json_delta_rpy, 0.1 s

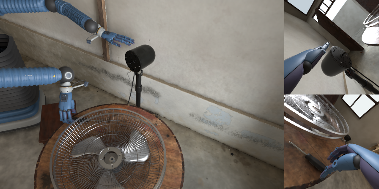R 632 -741 719, 3 -1 -100, -34 -94 0, 45, tips 15 12 144, 23 71 142, 6 72 142, -10 72 137. L 976 -380 847, 46 -30 -83, -62 57 -55, 31, tips 62 -120 84, 27 -160 111, 4 -172 118, -18 -163 112. Camera 765 -1476 1616, 23 65 -73, 96 -29 5

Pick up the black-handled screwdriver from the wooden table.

{"right": {"position": {"x": 0.0, "y": 0.1, "z": -4.5}}, "left": {"position": {"x": 2.0, "y": 1.5, "z": -3.8}, "rotation": {"roll": 1.0, "pitch": -0.9, "yaw": 0.2}, "grip": 0.26}}
